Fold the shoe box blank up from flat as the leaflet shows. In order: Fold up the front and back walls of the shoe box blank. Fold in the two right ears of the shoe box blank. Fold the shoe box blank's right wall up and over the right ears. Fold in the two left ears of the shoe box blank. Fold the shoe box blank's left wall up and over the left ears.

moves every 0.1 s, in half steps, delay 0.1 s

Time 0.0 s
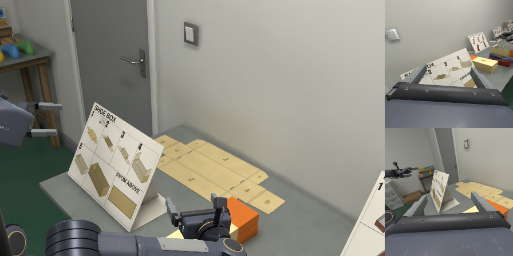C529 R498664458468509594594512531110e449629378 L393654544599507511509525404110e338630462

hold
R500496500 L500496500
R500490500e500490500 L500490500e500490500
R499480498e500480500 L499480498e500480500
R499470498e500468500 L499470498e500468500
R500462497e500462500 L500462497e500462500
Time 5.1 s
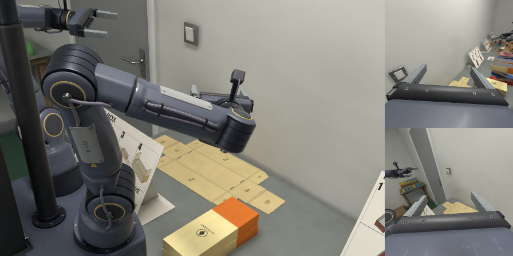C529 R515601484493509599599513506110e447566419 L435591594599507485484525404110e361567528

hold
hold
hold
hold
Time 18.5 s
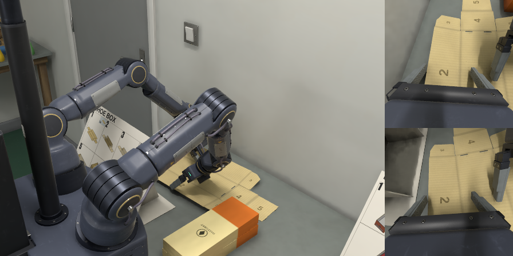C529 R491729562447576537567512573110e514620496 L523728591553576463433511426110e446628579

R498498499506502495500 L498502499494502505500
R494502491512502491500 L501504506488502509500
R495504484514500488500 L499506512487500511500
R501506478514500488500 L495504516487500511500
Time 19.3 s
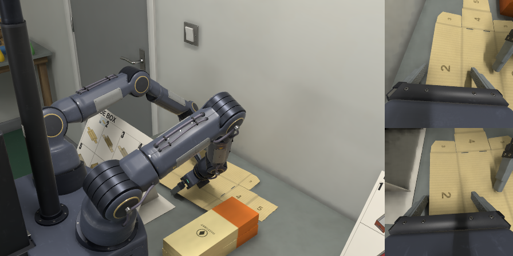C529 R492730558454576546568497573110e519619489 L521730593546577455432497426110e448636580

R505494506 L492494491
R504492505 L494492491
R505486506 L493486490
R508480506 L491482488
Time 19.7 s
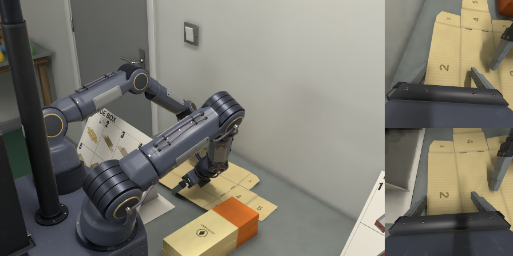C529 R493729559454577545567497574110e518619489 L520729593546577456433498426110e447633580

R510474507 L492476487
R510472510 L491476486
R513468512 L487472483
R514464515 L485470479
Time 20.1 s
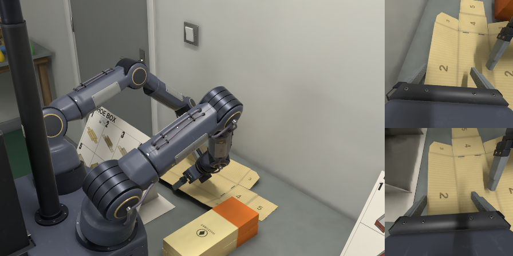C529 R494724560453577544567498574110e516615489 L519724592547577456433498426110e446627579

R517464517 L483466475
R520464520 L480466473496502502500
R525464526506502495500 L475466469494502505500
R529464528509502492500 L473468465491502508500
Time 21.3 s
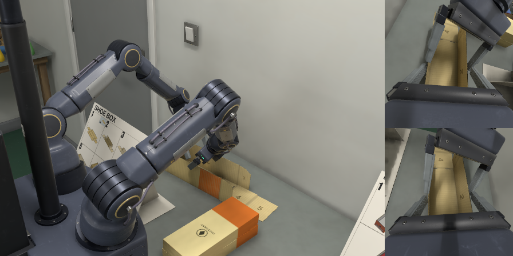C529 R508710575466574558565475571110e515610488 L506710577534574442434475429110e443611575

R523512527 L474512471
R519512521 L478512476
R512510514 L483510483
L493506492
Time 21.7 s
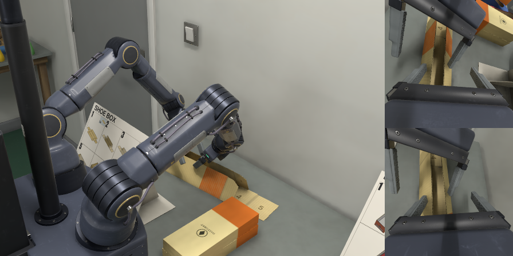C529 R513713581466574558565475571110e515616492 L501713571534574442435474429110e441609575

R492494491502500497500 L505496506499500502500
R483486480 L515488516498500503500
R477486473 L521486523
R476490472501500498500 L523488522
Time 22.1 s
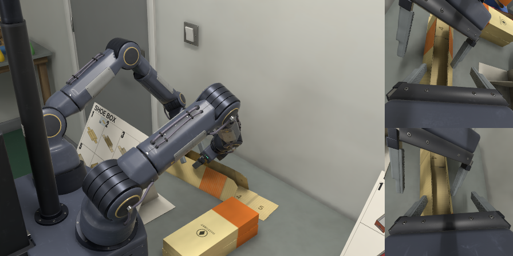C529 R510712578467574559565473571110e515613489 L503712574533574441435473429110e442610575

R478494476 L520492520
R481496481 L515496516
R490498490
hold
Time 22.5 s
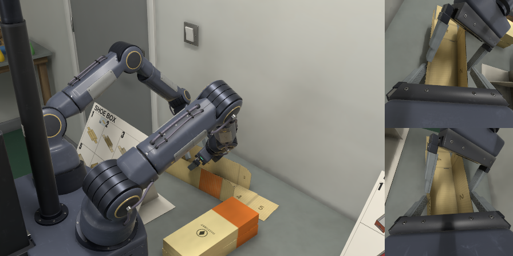C529 R507711574467574559565473571110e516610486 L507711578533574441435473429110e444613576

L498498499
hold
hold
hold
R498500499
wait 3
R496500499500494500500 L501502496501496498500
R496500499500490500500 L504506495502490497500
L501510496506492495500
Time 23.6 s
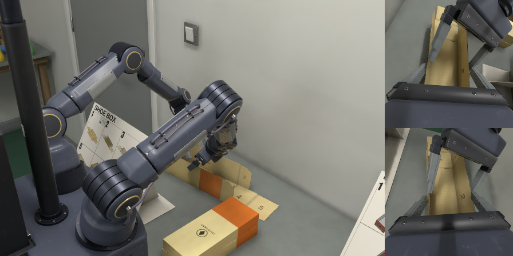C529 R507711574466574558564473572110e516611487 L507711578534574442436473428110e444613576

R498498499 L498510499510496493500
R497498498 L496506495513500489500
R494498495 L496500492515500486500
R492498491 L492496487519500484500
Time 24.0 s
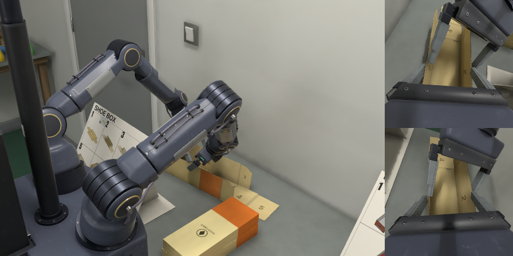C529 R506711574464574557562473574110e516611487 L507713577540575447437481424110e442610576

R491498488 L489496485522500484500
R495496484 L489504487512500494500
R496496482 L495514494496500505500
L500516497494500508500
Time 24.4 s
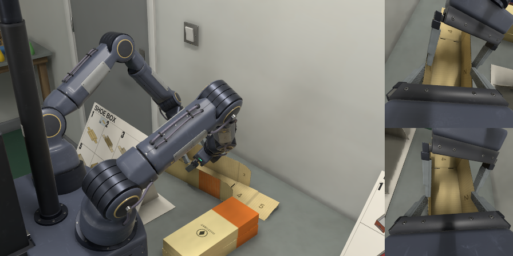C529 R505711571464574557562473574110e516610485 L505711575546576454436492423110e439605575

R498498496499498502500
hold
hold
R527498473 L502506501
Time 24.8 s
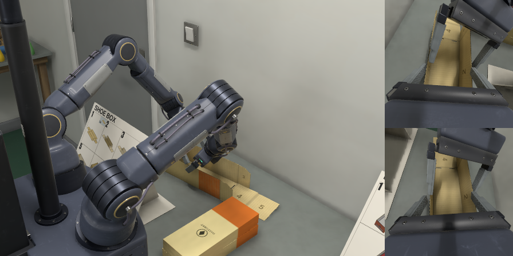C529 R505711571464574557561474574110e516609485 L505712575543576451437487424110e439606575

R558498448 L503508502
R578498431 L503508502504500498500
R578500431
R582500429
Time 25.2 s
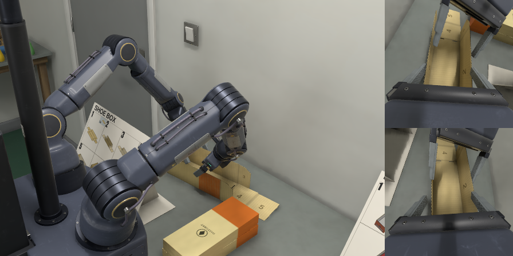C529 R516711561463574556561474574110e521609476 L506712576543576451436486424110e440607575

R581500433
R586502437
R588502448
R573502484
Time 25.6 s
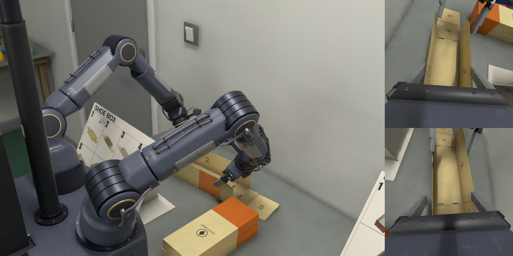C529 R534711547463574557561474574110e526612468 L506712576543576451436487424110e440607575

R552504521498500503500
R524524528488500509500
R505546514479500515470
R490558500477500518500
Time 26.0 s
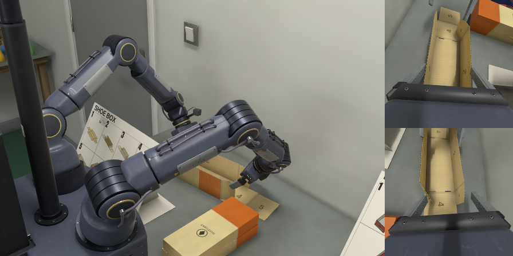C529 R543714549459575552562481576110e527621475 L506712576543576451437487424110e440607575

R486558492479502519460
R485546487483500513460
R485536484490500507460
R488518489495500504464
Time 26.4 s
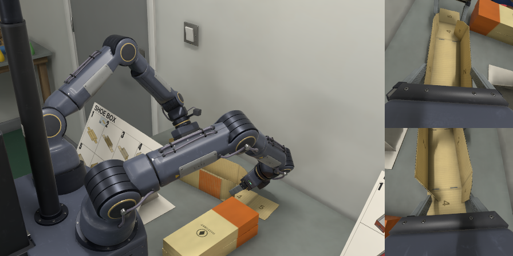C529 R541725548451577542563498578073e527630481 L506712576543576451436487424110e440607575

R495508494
hold
R498498499500500500495
hold
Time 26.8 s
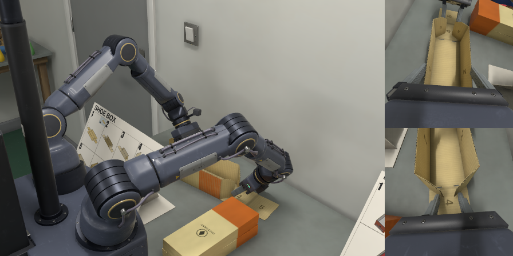C529 R540727546450577541563500577045e527631481 L506712576543576451436487424110e440607575

R495498504
R479498515
R462498529501500498514
R453498537
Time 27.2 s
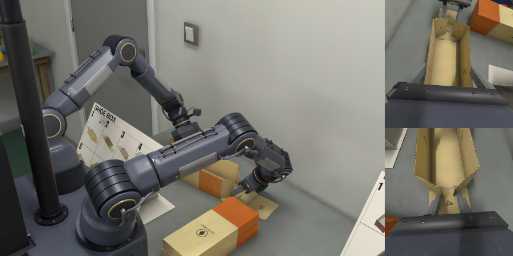C529 R538727548450577540563501577040e526629482 L506712576543576451436487424110e440607575

R453498537500500500530
R462498529
R473498520500500500532
R486498509
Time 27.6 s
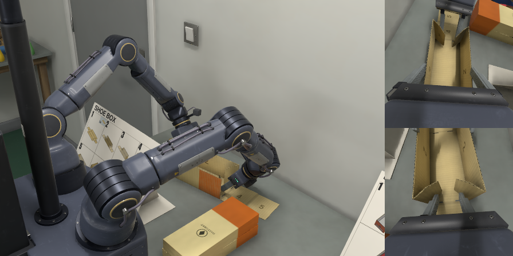C529 R530727555450577540563500577064e523628486 L506712576543576451436487424110e440607575

hold
hold
hold
hold
R523496479502500501490
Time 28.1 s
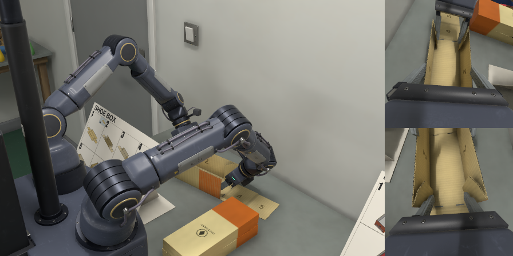C529 R529726556451577541563500577074e523627486 L506712576543576451436487424110e440607575

R547490460500504500490
R571482448496522499490
R578474451488542499500
R580476455484560498460
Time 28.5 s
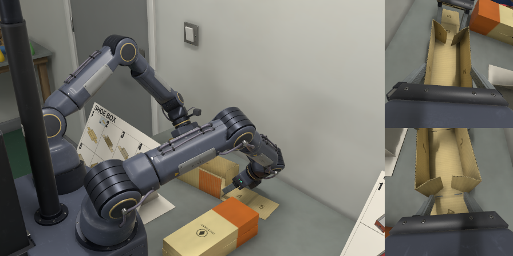C529 R539724548454577544570501571064e526624480 L506712576543576451436487424110e440607575

R578480455481572499460
R575488456481580499460
R573492454480582497460
R569498454480582497460
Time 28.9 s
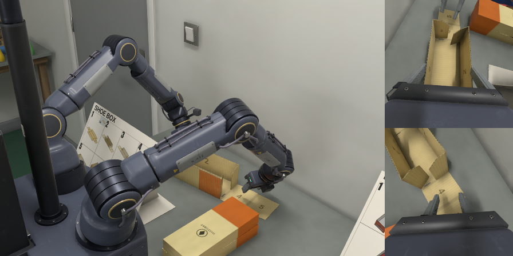C529 R555721539480584550596508526034e524614475 L506712576543576451436487424110e440607575

R566502454480580497500
R561508453480580497500
R554512457480578497500
R540516465482572497500
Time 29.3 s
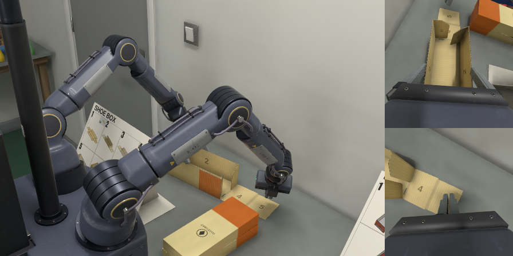C529 R568722530507591541595506469000e518609482 L506712576543576451436487424110e440607575

R529518474485560497500
R521524481490538497500
R514532488494518498500
R509532491
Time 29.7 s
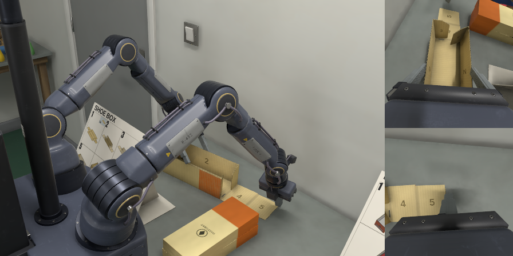C529 R575726525521594527578501437000e514613491 L506712576543576451436487424110e440607575

R501524496
R498516499
R497512500
R498508499
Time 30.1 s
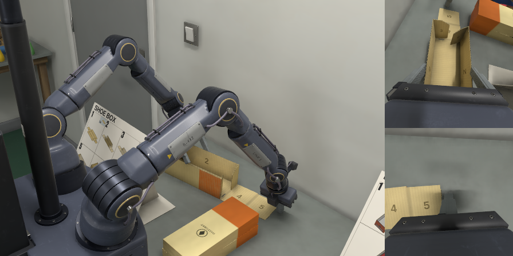C529 R575731525522594527577500437000e515616492 L506712576543576451436487424110e440607575

R498502499
hold
hold
hold
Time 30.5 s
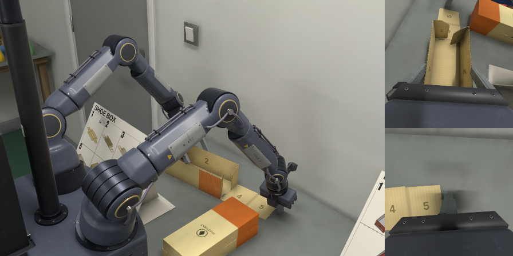C529 R575732525522594527577500437000e515616492 L506712576543576451436487424110e440607575

R495500504500498500500 L500506497
R491500508500496500500 L498508496
R489500512 L496508495
R488500509 L496508492
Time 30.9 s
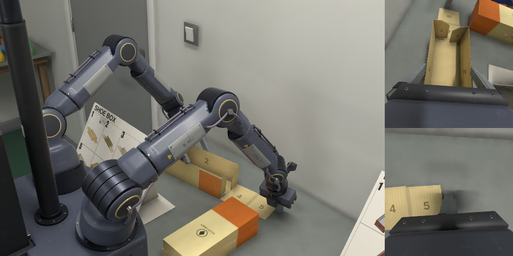C529 R574732526522594527578500438000e515616492 L506712575543576451436487424110e439607575

R491500506
R491500506
hold
hold
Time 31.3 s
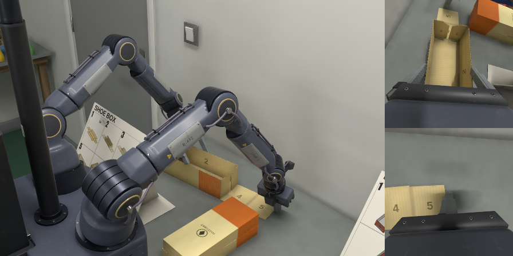C529 R573732526522594527578500438000e514616493 L505712575543576451436487424110e439606575

hold
R496496502 L501510498
R496492502
R496484502
R495478504 L500512497
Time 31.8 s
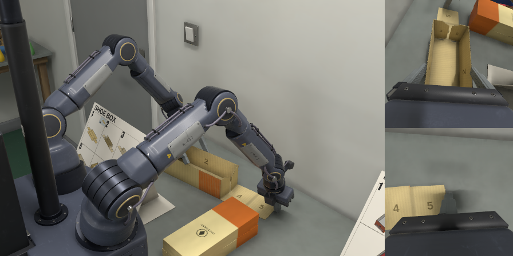C529 R573731527522594527578499438000e514615493 L505712575543576451436487424110e439606575

R492468504
R490462507
R485458511
R481456513
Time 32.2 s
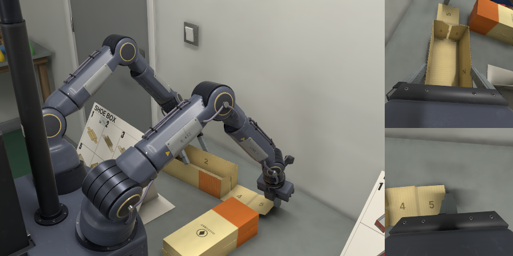C529 R572725527522594527578499438000e510610493 L505712575543576450436486424110e439607575

R477456518
R474462518
R481476513
R491492506
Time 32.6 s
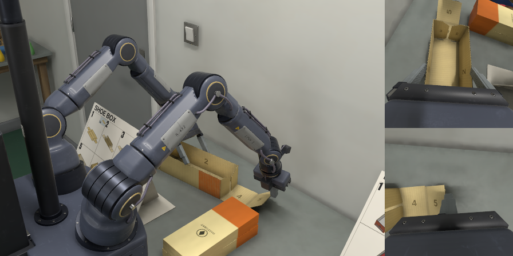C529 R568716530522594527578499438000e505604495 L505712575543576450436486424110e439607575

L500510500
hold
R498502499
R513506489
R527514477
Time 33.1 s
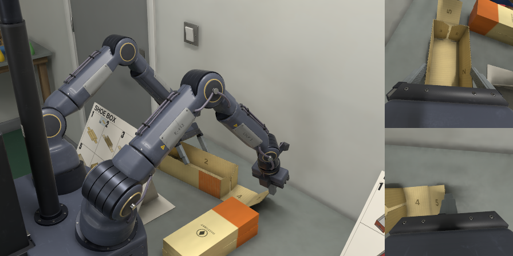C529 R568716530522594527578500438000e506605494 L505712575543575450436486424110e439607575

R532532474
R527548477
R515556486
R504550495
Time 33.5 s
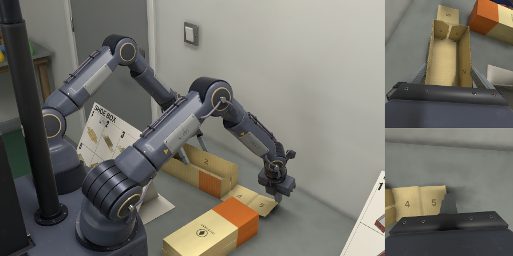C529 R574724526521594527578500438000e513612492 L505712575543575450436486424110e439607575

R494536501
R491518506500500500500
R490492507504500505500
R487472508507500510500
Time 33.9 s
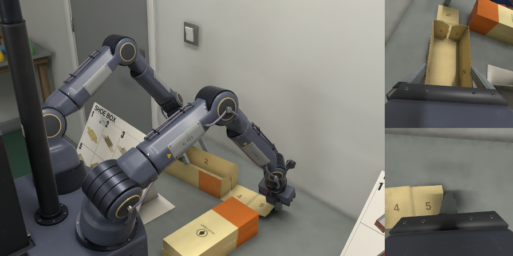C529 R574731526521594527578500438000e514615492 L505712575543575450436486424110e439607575

R482456511514500515500
R475452517517498520514
R468454524519498524500
R460460528522500528500
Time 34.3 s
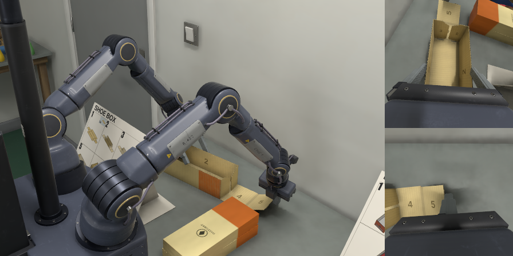C529 R571722529510593536578515439000e516609486 L505712575543576450436486424110e439607575

R452470535522500531500
R454480536523500529500
R464498528523500527500
R477518515519500524500
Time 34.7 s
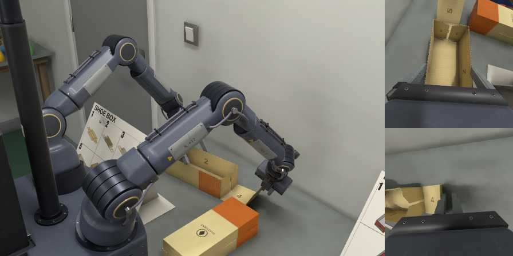C529 R563717535494587548573537442014e518609482 L505712575543576450436486424110e439607575

R485536507511498515500
R491544506505500506500
R491542506
R492536504500500500500
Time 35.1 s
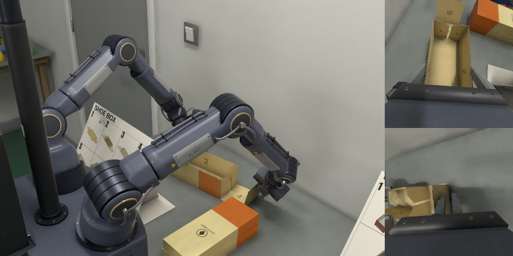C529 R560723538484581556568550446014e523616480 L505712575543576450436486424110e439607575

R491504506499498502500
R486474509496498502508
R482454514496496502500
R479452515495496504530
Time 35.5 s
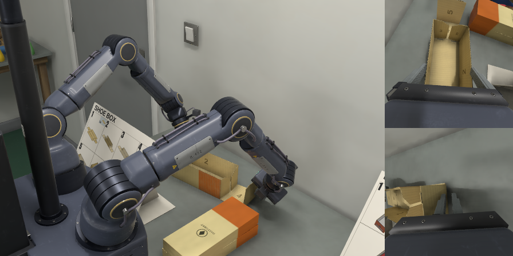C529 R558725539483582555568550446014e523618481 L505712575543576451436486424110e439607575

R479454515495496504500
R477460518495496504515
R467464525494496505500
R455468534494496505500
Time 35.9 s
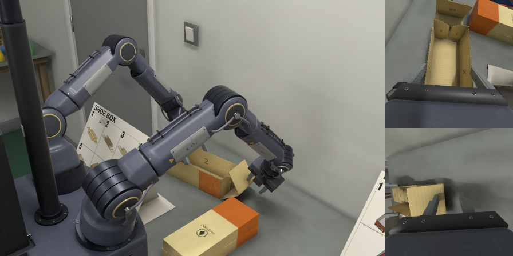C529 R553715542479584551568550447050e517610485 L505712575543576451436486424110e439607575

R444472543494496505500
R442482545495496504500
R441492546495496504500
R444502543495496504500
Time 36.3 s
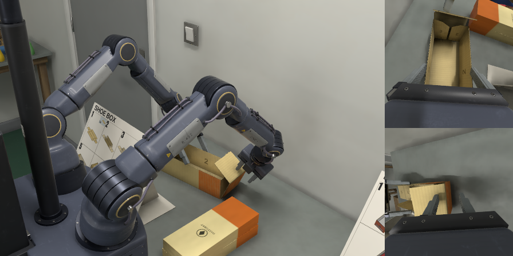C529 R542710551474585546568550447050e510607491 L505712575543576450436486424110e439607575

R454504536
R465502527
R481500513
hold
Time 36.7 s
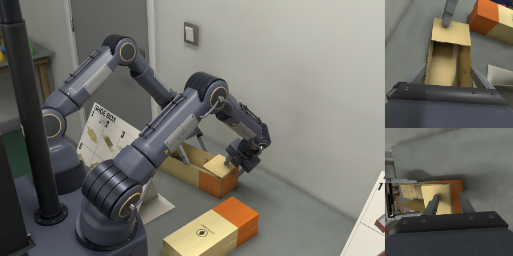C529 R534711558472585544568550447050e507607495 L505712575543576451437486424110e439607575

hold
hold
R497508500489500487500
R496518502481500476500
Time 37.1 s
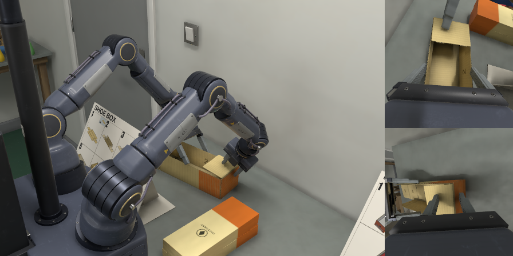C529 R534711558472585544568550447050e507607495 L505712575543576451437486424110e439607575

R491524506475498469500
R496530502474500468486
R501536498474500468500
R508540493476500468468
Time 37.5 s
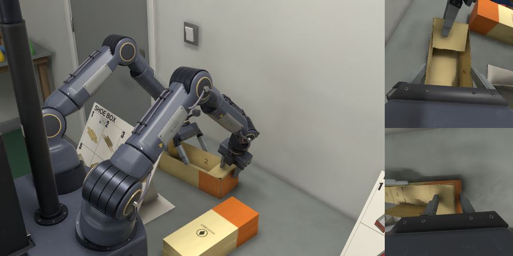C529 R533716559489595530576528441050e496606504 L505712575543575451437486424110e439607575

R514538488482500474500
R511536488485500479490
R507540490489500487492
R510538490493500492500
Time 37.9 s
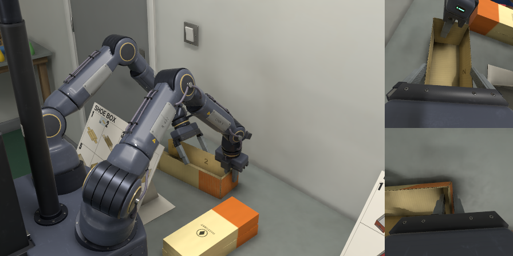C529 R535723557507598517579505438019e486611513 L505712575543576451437486424110e439607575

R509524492
hold
hold
R500498497500500497496
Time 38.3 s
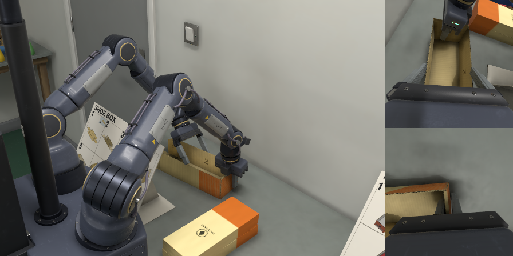C529 R537728556510599514579501438012e485615515 L505712575543575451437486424110e439607575

hold
R501500496500500500497
R501508496
R500516497
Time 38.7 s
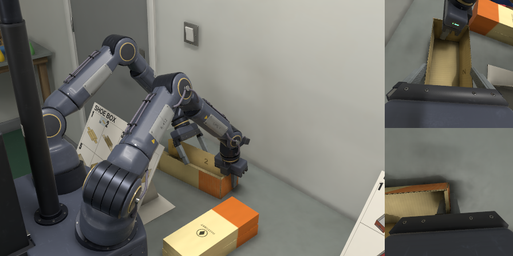C529 R537728556511598514579500438006e485615515 L505712575543575451437486424110e439607575

R500522497500500500514
R500530497
R501534496
R501538496
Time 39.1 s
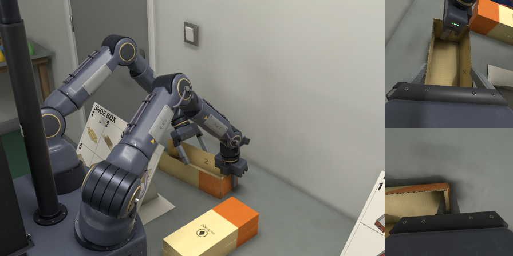C529 R537728556511598514579500438006e485616516 L505712575544576451437487424110e440607575

hold
R503520500503500500488
hold
hold
